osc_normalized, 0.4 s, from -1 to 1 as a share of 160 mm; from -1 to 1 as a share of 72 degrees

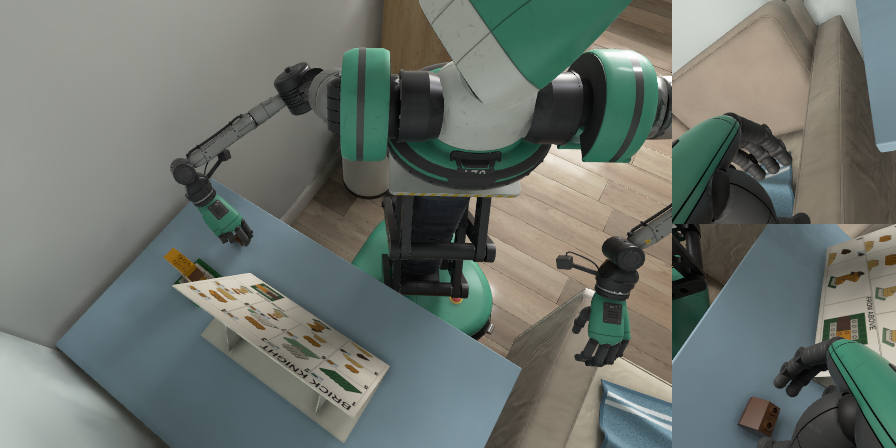R 91 -525 768, 0 -2 -100, 63 78 -1, 46, tips 15 17 124, 24 77 126, 7 78 125, -10 41 66, -22 40 59. L 352 269 814, 16 -3 -99, -98 9 -17, 46, tips 15 -17 124, 21 -77 125, 4 -78 125, -12 -78 122, -27 -80 109. Base. Camera 584 -201 1782, -46 -6 -89, -5 100 -4

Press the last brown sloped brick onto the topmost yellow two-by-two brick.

[0.021, 0.005, -0.133, 0.006, 0.002, -0.005, 0.20, 0.005, 0.039, 0.000, 0.000, -0.035, 0.000, 0.000, -0.032, 0.000, 0.000, 0.000, 0.000, 0.000, 0.000, 0.000, 0.000, 0.000, 0.000, 0.000, 0.000, 0.000, 0.05, 0.000, 0.000, 0.000, 0.000, 0.000, 0.000, 0.000, 0.000, 0.000, 0.000, 0.000, 0.000, 0.000, 0.000, 0.000, 0.000, 0.000, 0.000]
